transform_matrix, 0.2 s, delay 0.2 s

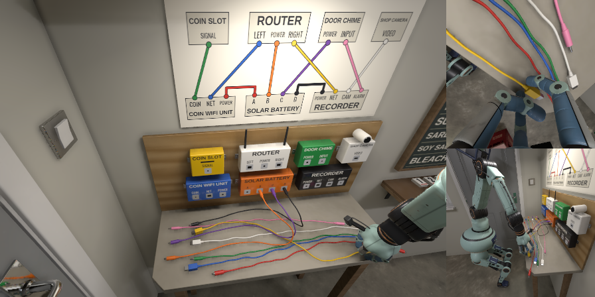R 363 -297 779, 22 -3 -98, 23 -97 9, 29, tips 0 29 102, 17 9 147, -17 9 147. Base. Head -8 34. Camera 69 198 1428, 82 -11 -56, -13 -99 0
matrix: 0.948 0.232 0.219 0.363 0.245 -0.969 -0.034 -0.297 0.204 0.086 -0.975 0.779; gripper: 0.029; thumb: 0.000 0.029 0.102; index: 0.017 0.009 0.147; middle: -0.017 0.009 0.147
base: 0.000 0.000 0.000
head: -0.132 0.595

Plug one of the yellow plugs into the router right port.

gripper: 0.000; thumb: 0.000 0.028 0.102; index: 0.001 0.000 0.141; middle: -0.001 0.000 0.141
head: -0.131 0.597
